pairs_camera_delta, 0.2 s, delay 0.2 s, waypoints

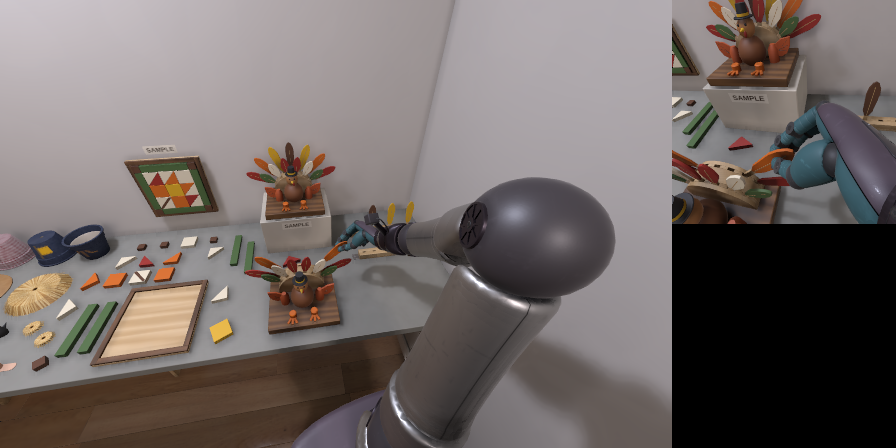R 16 64 729, -70 55 46, -6 -68 73, 0, tips 15 38 124, 24 52 126, 6 52 125, -10 43 56, -22 42 50. Base. Head -20 40. Camera 682, 0 -77 -64

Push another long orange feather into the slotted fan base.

position x=-4 y=+3 z=+5 rotation rx=+0.1 ry=+0.2 rz=-0.2 thumb thumb_x=+2 thumb_y=+15 thumb_z=-5 index index_x=-2 index_y=-7 index_z=-3 middle middle_x=+0 middle_y=-6 middle_z=-3 ring ring_x=+0 ring_y=+0 ring_z=+0 little little_x=+1 little_y=+0 little_z=+0 | base forward=+0 left=+0 turn_left=+0.0 | head pan=+0.2 tilt=+0.1
